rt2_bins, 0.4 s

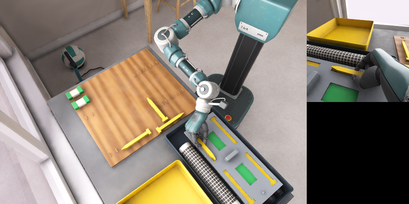R 637 103 65, 23 56 -80, 95 -32 4, 2, tips 15 35 124, 16 59 125, 7 45 63, -10 43 56, -22 41 51. Base. Camera 1013 168 1005, -38 -32 -87, -60 80 -3

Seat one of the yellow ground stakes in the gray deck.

0 128 128 133 129 126 130 255 128 128 128 128 128 128 128 128 128 128 128 128 128 128 128 128 128 128
